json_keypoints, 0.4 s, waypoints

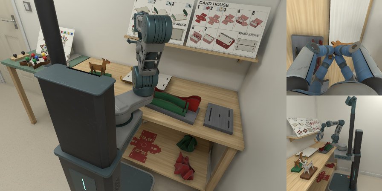R 474 19 1066, 40 3 -92, 70 -66 28, 8, tips 0 -13 156, 14 0 156, 0 14 157, -14 0 157. Base. Camera -475 -316 1487, 78 27 -57, 37 -93 6
{"arm": {"points": [426.4, 15.4, 1175.5, 464.5, 28.2, 1061.5, 484.1, 9.7, 1069.5], "thumb": [0.0, -13.0, 156.5], "index": [13.5, 0.0, 156.4], "middle": [0.0, 14.0, 156.6], "ring": [-14.4, 0.0, 156.7]}, "base": [0.0, 0.0, 0.000]}

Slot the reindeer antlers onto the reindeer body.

{"arm": {"points": [445.0, 167.0, 1179.1, 485.7, 178.6, 1066.4, 500.1, 166.0, 1072.0], "thumb": [0.0, -2.4, 150.6], "index": [-2.2, 0.0, 147.5], "middle": [0.0, -2.7, 146.9], "ring": [2.5, 0.0, 147.7]}, "base": [0.1, 0.0, 0.000]}
